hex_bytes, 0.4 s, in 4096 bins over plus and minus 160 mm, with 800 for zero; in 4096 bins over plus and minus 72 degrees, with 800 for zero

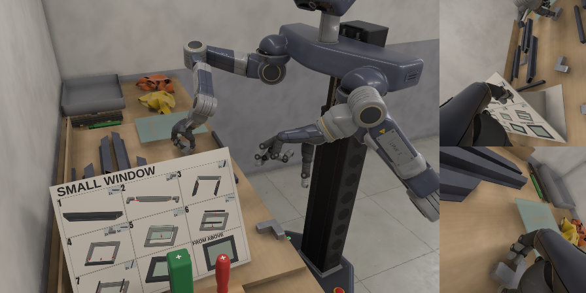R -136 695 1160, 10 98 16, -84 0 54, 41, tips 15 19 124, 24 75 125, 7 75 125, -10 40 67, -21 39 59. L 143 486 692, -34 90 -26, 81 14 -56, 96, tips 15 12 123, 24 -105 124, 6 -106 125, -10 -40 66, -21 -39 60. Base. Camera 749, 0 51 86, 100 1 0

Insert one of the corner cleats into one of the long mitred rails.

8278018C8800805800925800800800800800800800800800800800800800800800800800800800800800000800800800800800800800800800800800800800800800800800800
